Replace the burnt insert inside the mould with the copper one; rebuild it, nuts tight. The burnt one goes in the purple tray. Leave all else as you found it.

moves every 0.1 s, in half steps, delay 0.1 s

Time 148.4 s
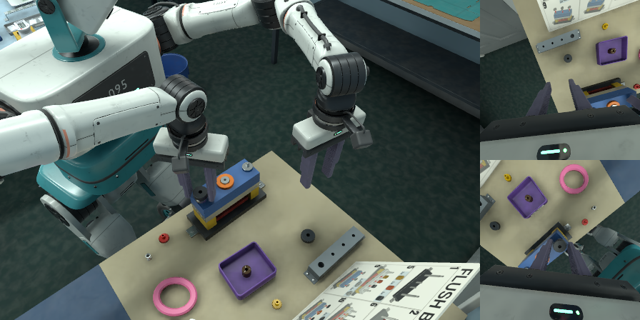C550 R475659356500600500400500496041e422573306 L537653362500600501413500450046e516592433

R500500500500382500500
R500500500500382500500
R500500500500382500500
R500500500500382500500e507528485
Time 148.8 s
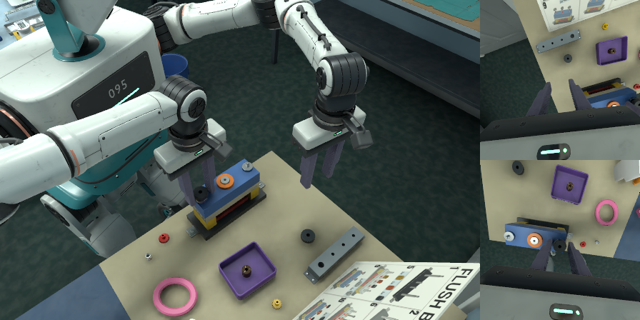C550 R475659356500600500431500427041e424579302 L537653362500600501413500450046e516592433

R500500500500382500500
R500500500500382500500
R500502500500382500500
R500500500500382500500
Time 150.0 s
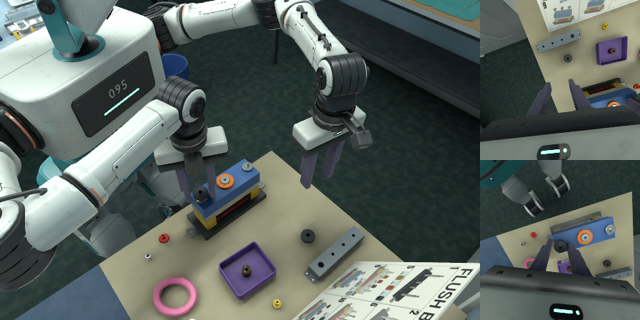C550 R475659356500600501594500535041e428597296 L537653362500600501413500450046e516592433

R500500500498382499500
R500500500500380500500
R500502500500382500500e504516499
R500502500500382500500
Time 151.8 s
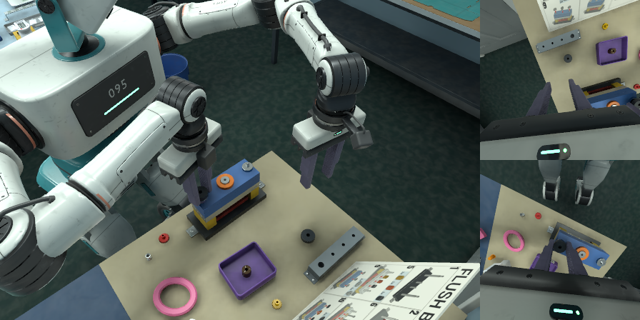C550 R475659356500600500564500577031e430600296 L537653362500600501413500450046e516592433

R500500500500620500500
R498500499500620500500
R498500499500618500500e493474504
R498500499500618500500
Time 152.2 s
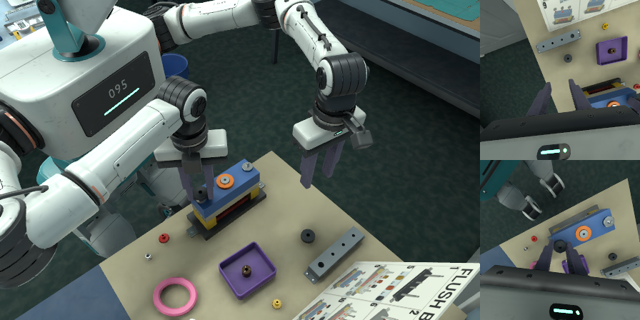C550 R475659356500600500600500497031e429595297 L537653362500600501413500450046e516592433

R498500499500618500500
R498500499500618500500e490474505
R498500499500620500500
R498500499500620500500
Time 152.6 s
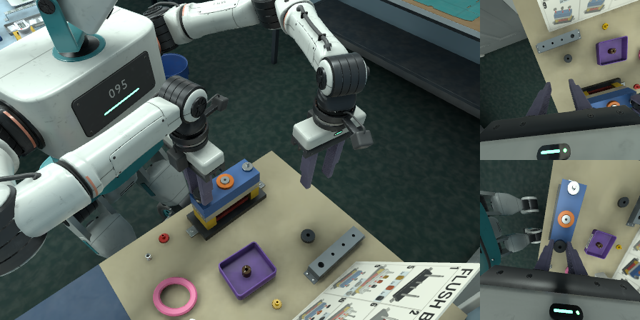C550 R475659356500600500561500421031e427590298 L537653362500600501413500450046e516592433

R498500499500618500500
R498500499500618500500e488466511
R498500499500620500500
R498500499500620500500
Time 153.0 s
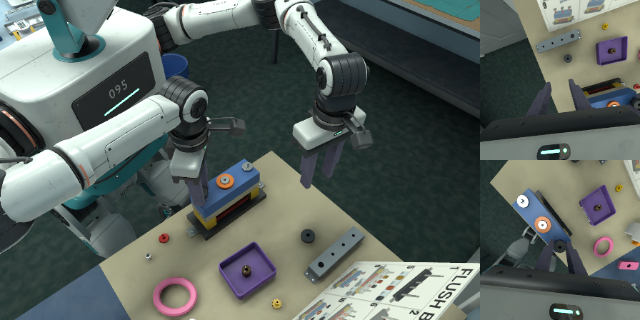C550 R475659356500600500476500403031e425584300 L537653362500600501413500450046e516592433

R498500501500618500500
R498500501500618500500
R498500501500618500500
R498500501500618500500e489460524
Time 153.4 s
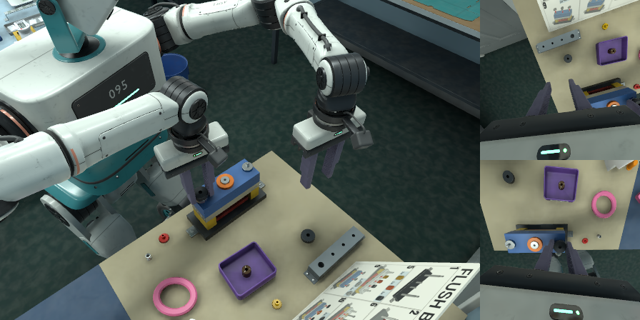C550 R475659356500600500409500459031e423577303 L537653362500600501413500450046e516592433

R498500501500610500510
R499500502500570500509
hold
hold
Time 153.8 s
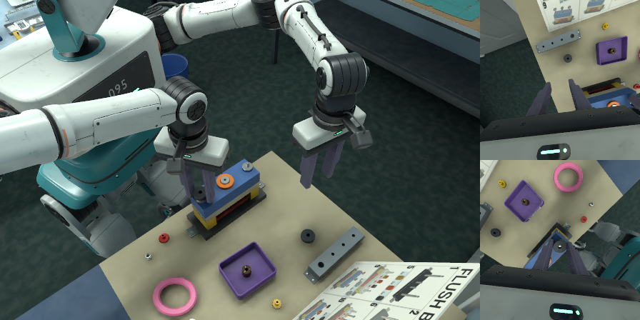C550 R475660356500600500405500531041e421570308 L537653362500600501413500450046e516592433

hold
hold
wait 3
R498500499500454500500
R498500499500404500500
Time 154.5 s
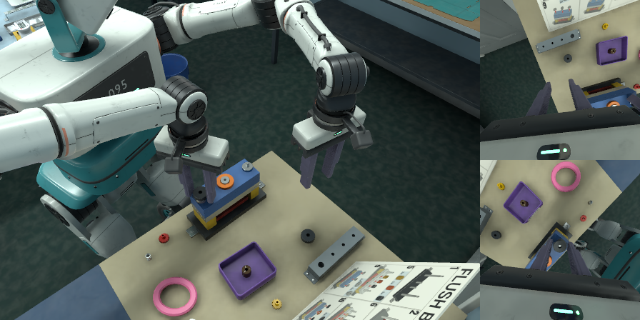C550 R475659356500600500405500532040e421570308 L537653362500600501413500450046e516592433

R501500498500386500500
R502500499500386500500
R500500500500386500500
R500502500500386500500
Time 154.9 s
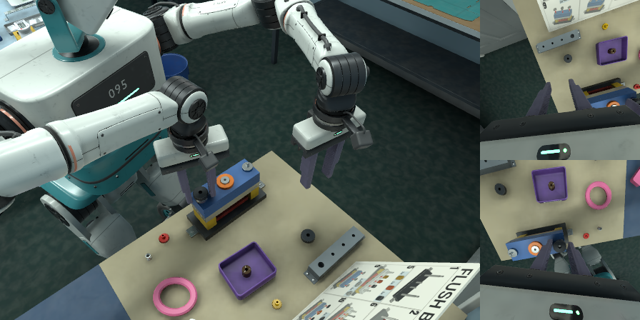C550 R475659356500600500410500456040e423577303 L537653362500600501413500450046e516592433

R500502500501386498500e504524487
R500500500501386498500
R500498500500386500500
R500500500500386500500
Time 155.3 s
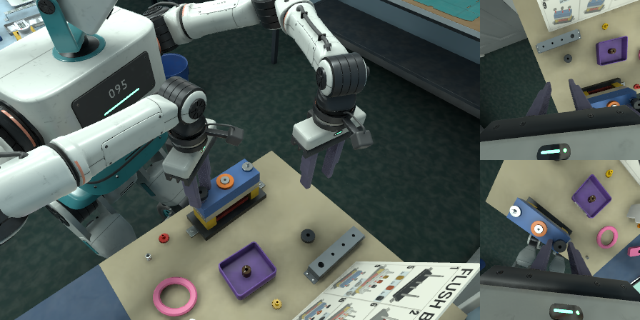C550 R475659356500600500475500403040e425584300 L537653362500600501413500450046e516592433

R500502500500386500500
R500502500500386500500
R500500500500386500500e506520495
R500500500500386500500
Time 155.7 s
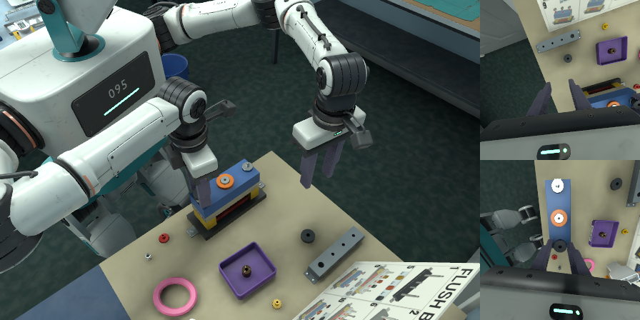C550 R475660356500600500557500418040e427590298 L537653362500600501413500450046e516592433

R500500500500386500500
R500500500500386500500 L500500500
R500500500500386500500
R500500500500386500500e505516497
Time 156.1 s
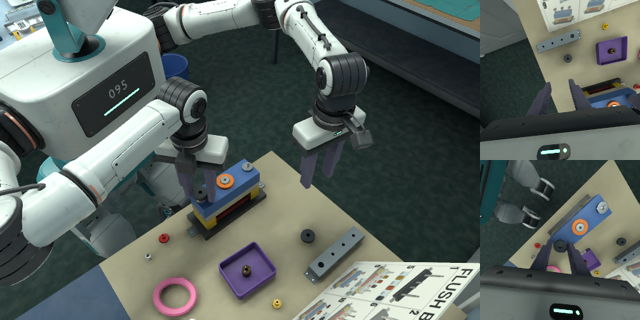C550 R475659356500600500600500491040e428595297 L537653362500600501413500450046e516592433

R500500500500386500500
R500500500498384499500
R499502502500384500500
R500500500500386500500
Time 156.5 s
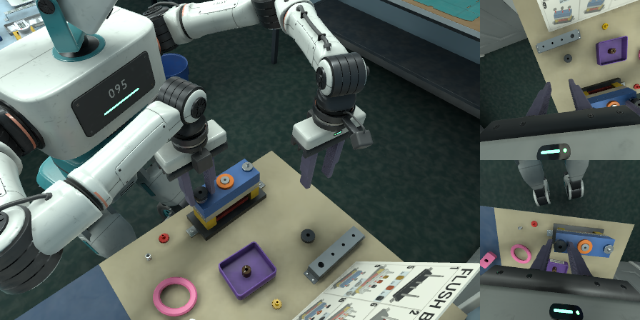C550 R475659356500600500572500570040e429600296 L537653362500600501413500450046e516592433

R500500500500386500500e506514502
R500500500498394499482
R500500500500430500500
R500500500500470500500
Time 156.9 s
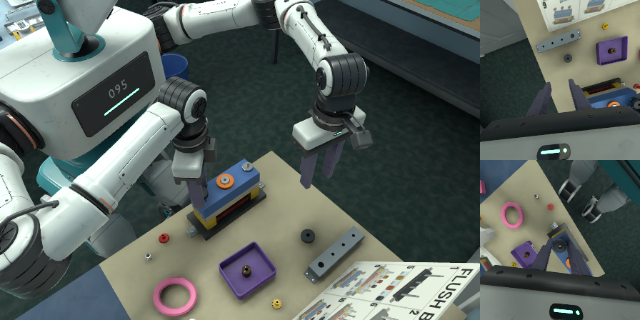C550 R475659356500600500489500599040e431604296 L537653362500600501413500450046e516592433

hold
hold
hold
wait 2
R500500500500548500500
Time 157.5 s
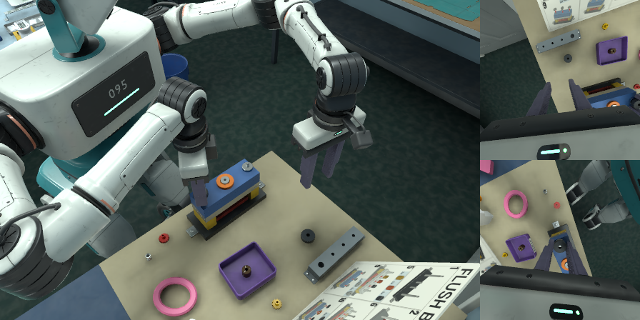C550 R475659356500600500482500598031e431604296 L537653362500600501413500450046e516592433

R500500500500596500500
R500500500500614500500e495476503
R500500500500616500500
R500500500500616500500
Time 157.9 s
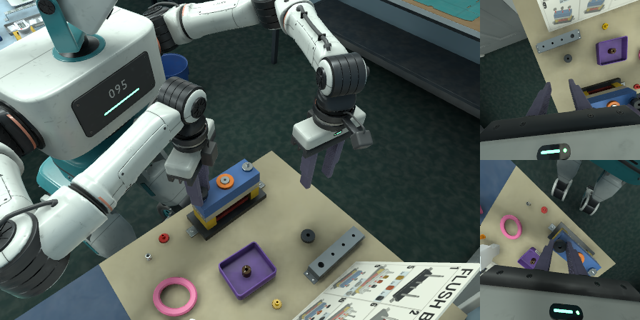C550 R475659356500600500538500592031e430602296 L537653362500600501413500450046e516592433

R500500500500614500500
R500500500500614500500
R500500500500616500500e493476502
R498500499500616500500
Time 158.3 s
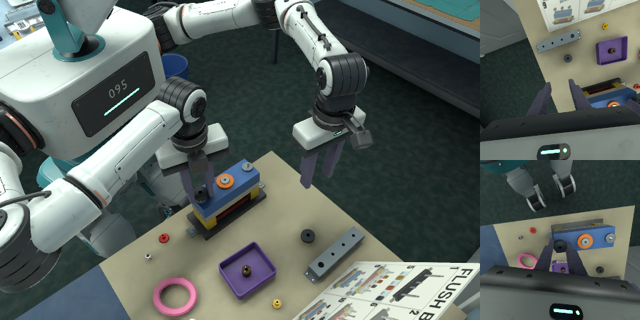C550 R475660356500600500595500530031e429598296 L537653362500600501413500450046e516592433

R498500499500616500500
R498500499500614500500e493476504
R498500499500614500500
R498500499500616500500
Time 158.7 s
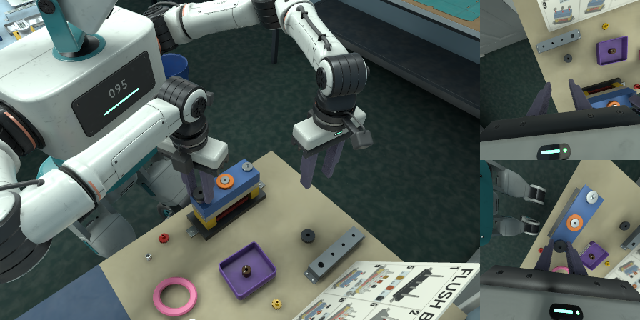C550 R475660356500600500585500447031e428592297 L537653362500600501413500450046e516592433

R498500499500616500500e491472508
R498500499500614500500
R498500499500614500500
R498500499500616500500
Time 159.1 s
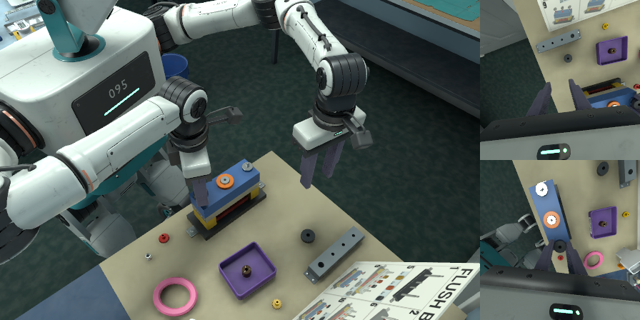C550 R475660356500600500503500400031e426586299 L537653362500600501413500450046e516592433

R498500499500616500500e490468512
R498500501500616500500
R498500501500616500500
R498500501500616500500
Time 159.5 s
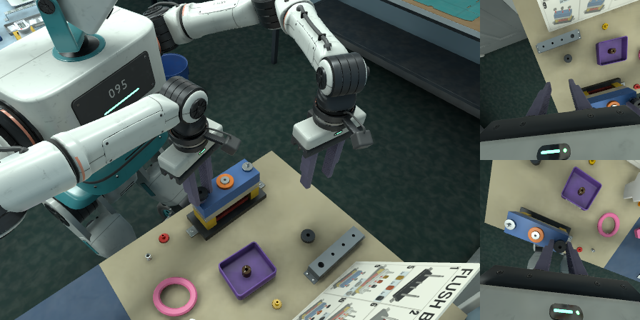C550 R475660356500600500433500426031e424581301 L537653362500600501413500450046e516592433

R498500501500616500500e488464519
R498500501500616500500
R498500501500608500500
R498500499500570500500
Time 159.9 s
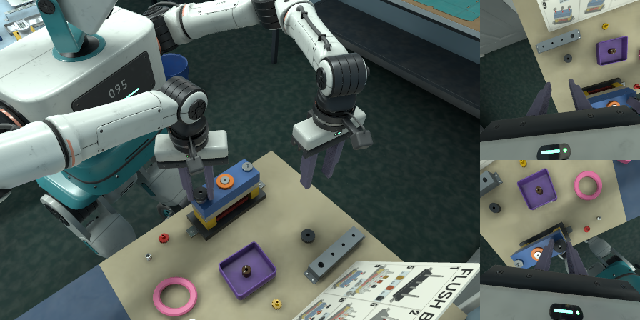C550 R475660356500600500400500503031e422573305 L537653362500600501413500450046e516592433

hold
R498500499
hold
R498500499500502500516
hold
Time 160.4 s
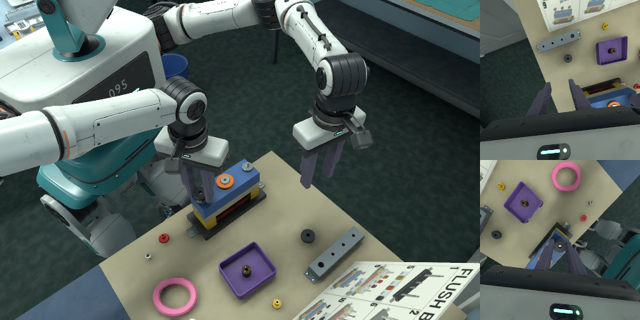C550 R475660356500600500405500532030e421571307 L537653362500600501413500450046e516592433

hold
hold
hold
hold
R500484500 L498506491500486500500
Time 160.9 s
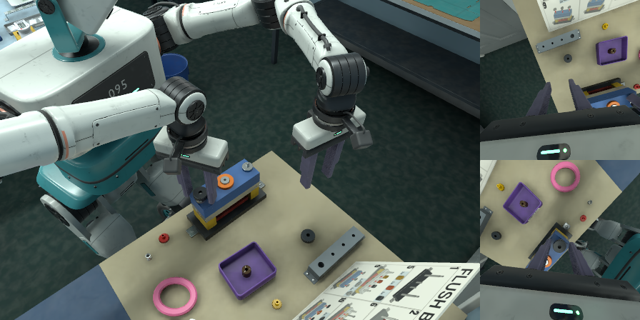C550 R475660356500600500406500533046e421571307 L537653362500600501413500450046e516592433

R500466500 L499514483500468500500
R492446498 L496522472500446500500e492504472
R481434494500500500540 L497528461500426500500e486506462
R458436485500498500540 L495532455500414500500e484512456
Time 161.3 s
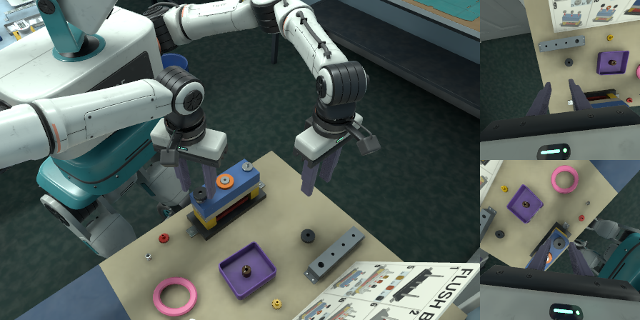C550 R474653356500600500406500533046e419569307 L537656358500600501428500431046e515592430

R437450479499498502540 L493538454498408499500e487516454
R420470474499500502540 L496542459498406499500e487516461
R413484472499500502532 L497544468500406500500
R414490472500498500500 L498550479500406500500
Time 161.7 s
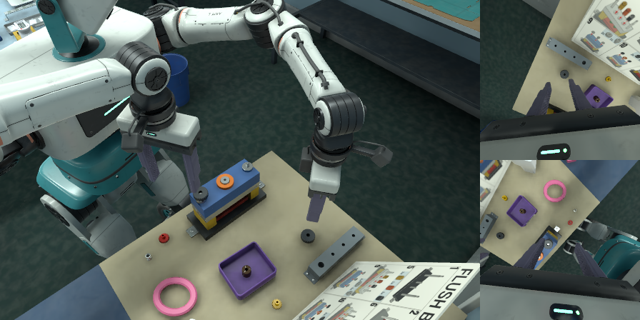C550 R461642351500600500405500532086e405565302 L535664349500600500487500401046e511596420

R423492477 L500556487498406499500
R443494483 L500556494498412499500e503516497
R462496488 L501550498500422500500e499510496
R481500494 L500538500500442500500
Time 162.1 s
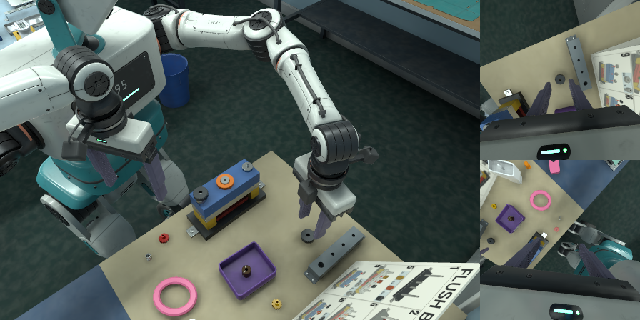C550 R445640346501600500405501531100e389568295 L535675346500600500554500416046e511601416

L500524500500462500500
R500500500 L502510501500480500500
hold
L500500500
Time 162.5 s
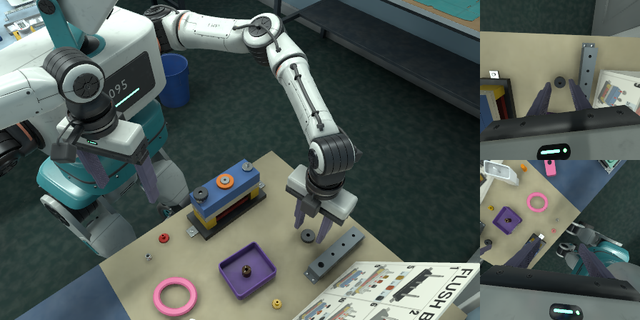C550 R443640346501600500405500531100e387568295 L535681345499600500578501437046e511602415

hold
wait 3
L498510499
L498520499
L500522500
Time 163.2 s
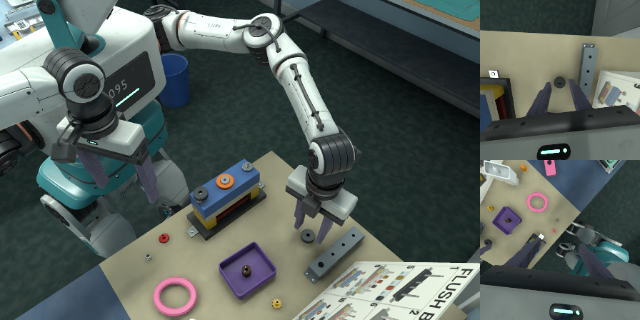C550 R443640346500600500405500531100e388568295 L535682345499600500578501437046e511603415

L500520500
L500520500
L500520500
L500512500
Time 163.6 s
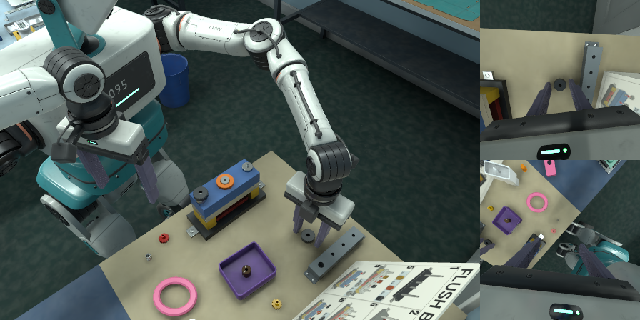C550 R443640346500600500405500531100e388568295 L535687345499600500578501437046e511606415

hold
hold
L500498500498500499476
hold
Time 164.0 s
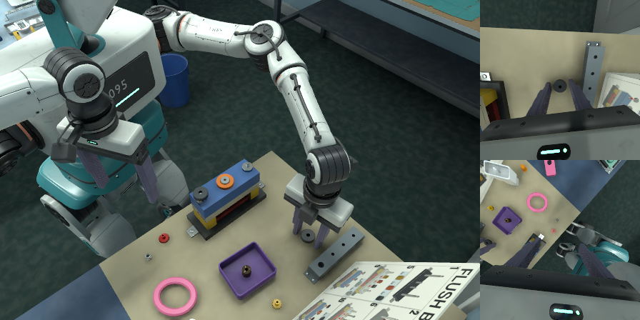C550 R443640346500600500405500531100e388568295 L535688345499600500578501437046e512606415

L500500500
hold
hold
hold
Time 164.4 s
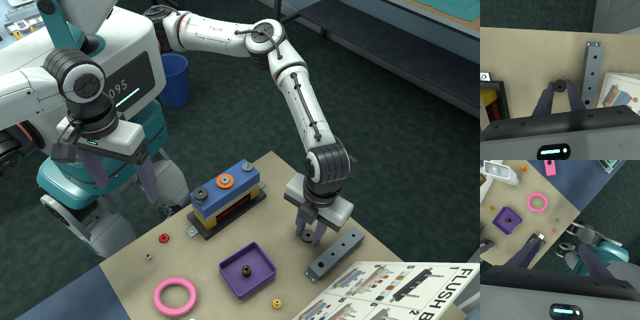C550 R443640346500600500405500531100e388568295 L535688345500600499578500437031e512606416

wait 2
L500482500
L500460500
L500432500
L496414505e492452506
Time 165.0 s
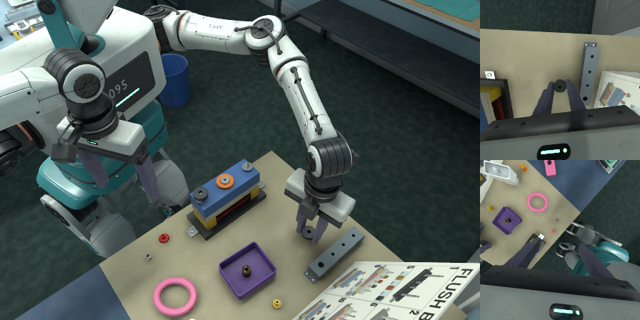C550 R443640346500600500405500531100e388568295 L535682345500600500577500437031e512604416

L483404516
L468408530502498501500
L451422546502496501500
L436440558502496501500
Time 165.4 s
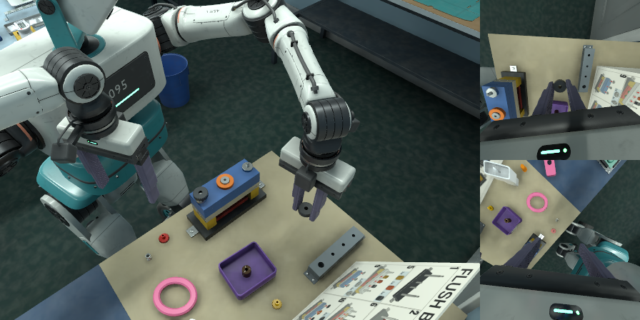C550 R443640346500600500405500531100e388568295 L530662350500600500578500438031e511592421

L430452565500496500500e503446574
L427462568501496502500e497450572
L422476571501494502500
L422488571501494502500
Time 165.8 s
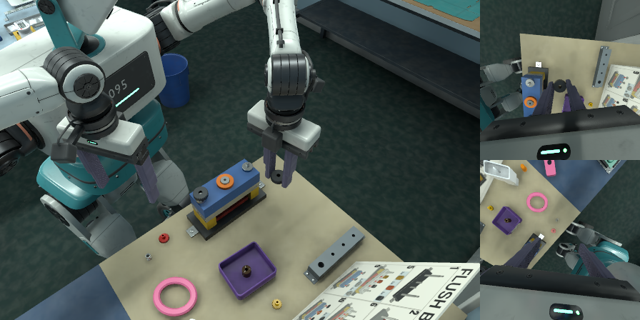C550 R443640346500600500405500531100e388568295 L515653364501600499580499440031e512580437

L432500561501496502500
L446508548
L466520529501498502500
L485526514e500502506
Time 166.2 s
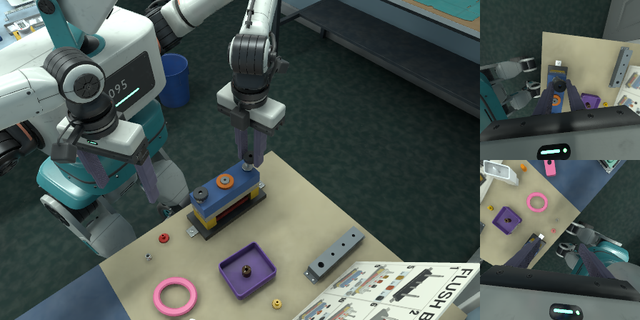C550 R443640346500600500405500531100e388568295 L501653376501600499582499442031e511576450

L496520505
hold
hold
L500500500
L500502500
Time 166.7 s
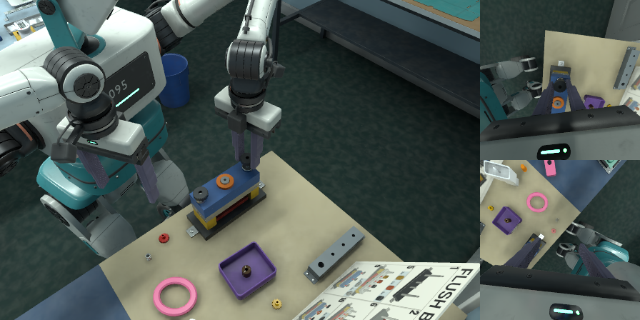C550 R443640346500600500405500531100e387568295 L500656377500600500582500443031e511576451

L500506500
L498508499
L498510499
L500510500
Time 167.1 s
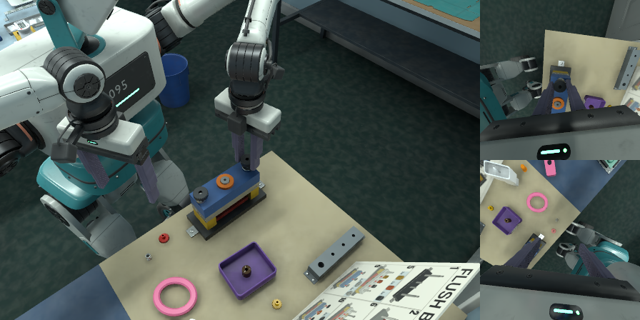C550 R443640346500600500405500531100e387568295 L500658377500600500582500443031e512577450

L500506500
hold
hold
L500504500500548500500
L500504500500596500500
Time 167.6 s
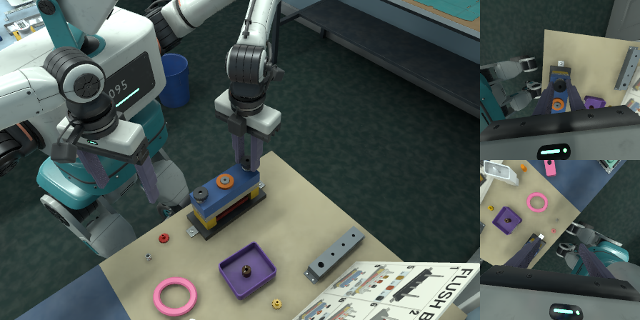C550 R443640346500600500405500531100e388568295 L500658377500600500579500439031e512577450

L500504500502614501500e515524498
L499504502500616500500
L499504502500616500500
L499504502500616500500e511524497
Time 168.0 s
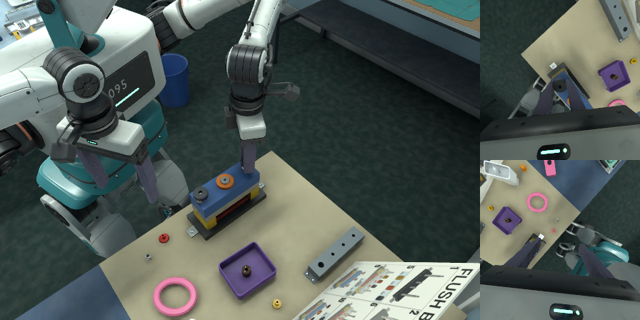C550 R443640346500600500405500531100e388568295 L500658377500600500507500400031e515583450

L500504500500616500500
L500504500500616500500
L500504500500616500500e509524498
L499504502501616498500
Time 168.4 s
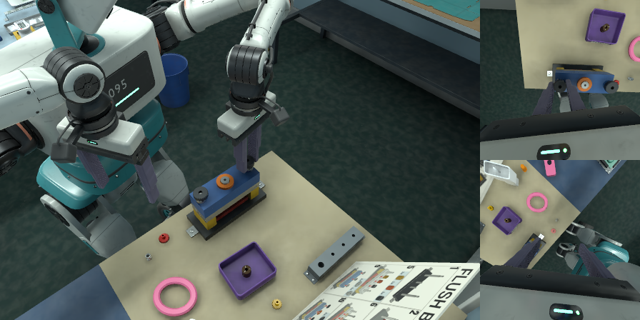C550 R443640346500600500405500531100e388568295 L500658377500600500429500430031e518588450

L499504502500616500500
L499504502500616500500e507520498
L500504500501616498500
L500504500500618500500
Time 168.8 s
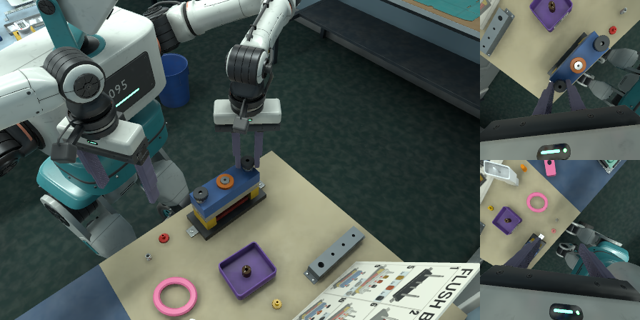C550 R443640346500600500405500531100e388568295 L500658377500600500400500509031e519593450

L500504500500618500500e506518500
L500504500501616498500
L500504500500616500500
L500504500500616500500e504516499
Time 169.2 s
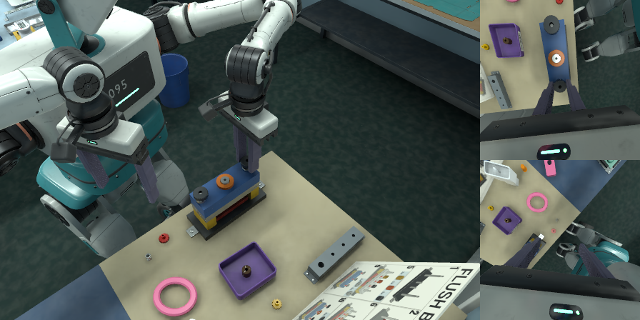C550 R443640346500600500405500531100e388568295 L500659377500600500443500582031e521597449

L500504500500616500500
L500504500500616500500
L500504500500616500500e504518499
L500504500500616500500
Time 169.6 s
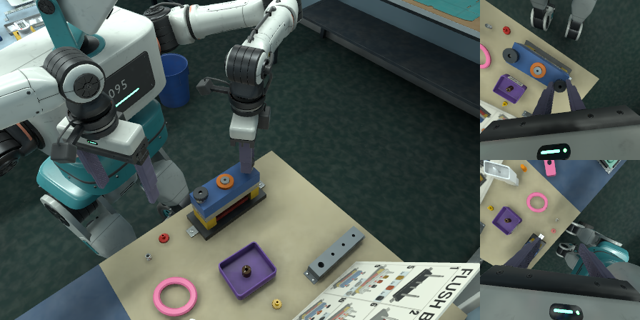C550 R443640346500600500405500531100e388568295 L500659377500600500526500597031e521601448

L500504500500616500500
L500504500500618500500e502514499
L500504500500618500500
L500504500500608500510
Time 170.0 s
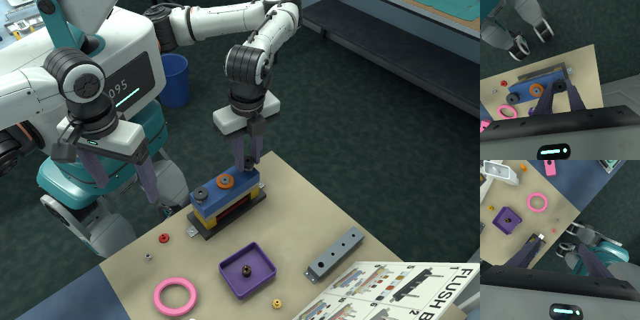C550 R443640346500600500405500531100e388568295 L500659377500600500591500542031e522604448

L500504500500568500509
hold
hold
L500500500
